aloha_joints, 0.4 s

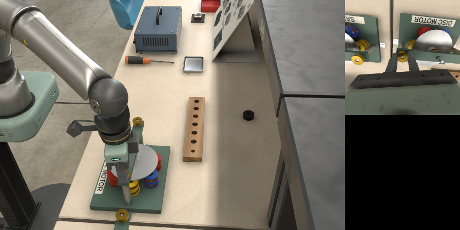R joints 44 39 11 75 -8 66 137, 527 -373 133, 0 0 -100, -18 98 0, 25. Torso joints 525. Camera 726 -932 782, -10 76 -64, 99 10 -4
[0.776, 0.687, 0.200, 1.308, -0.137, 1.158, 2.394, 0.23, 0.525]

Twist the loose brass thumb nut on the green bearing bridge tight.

[0.738, 0.683, 0.137, 1.309, -0.094, 1.153, 2.746, 0.17, 0.525]
